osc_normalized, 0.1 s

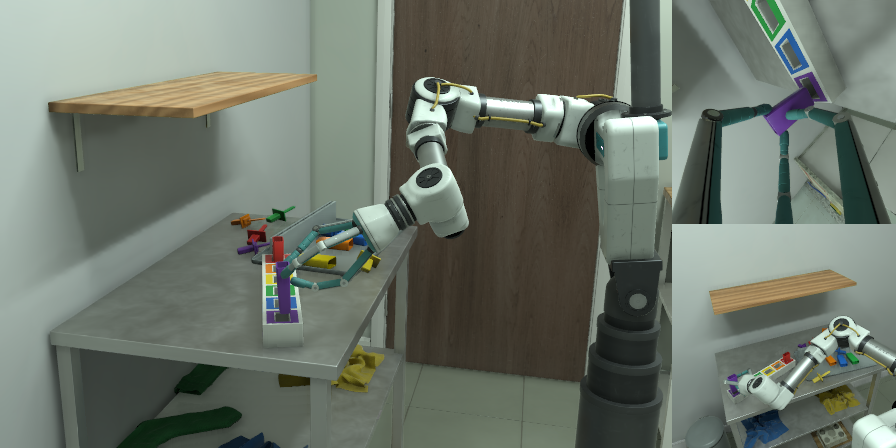R 626 326 124, 82 28 -50, -50 78 -38, 31, tips 0 -28 199, 9 5 195, -24 15 199. Base. Camera 292 1532 567, 20 -94 -27, -98 -21 1

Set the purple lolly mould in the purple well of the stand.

[0.014, -0.001, -0.029, -0.021, -0.032, 0.013, 0.82, 0.000, 0.000, 0.000, 0.000, 0.000, 0.000, 0.000, 0.000, 0.000, 0.000, 0.000, 0.000]
